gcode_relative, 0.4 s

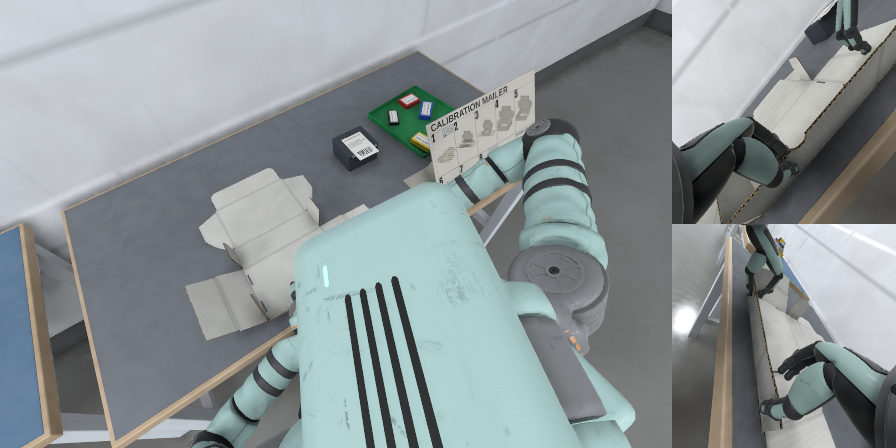R 383 -163 58, 6 8 -99, 63 77 10, 39, tips 13 13 105, 17 65 105, 3 66 105. L 364 38 52, 15 0 -99, -99 4 -15, 0, tips 13 -31 103, 16 -41 103, 3 -41 103. Base. Camera 57 69 842, 49 -23 -84, -49 -87 -5

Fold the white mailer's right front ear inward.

T1 G91 G1 X39.4 Y37.1 Z17.8 A-2.3 B1.7 C14.5 S39.9
T1 M100 (thumb) -0.9 -1.0 -1.0
T2 G91 G1 X0.0 Y-0.5 Z-0.2 A-0.2 B0.0 C-0.1 S0.0
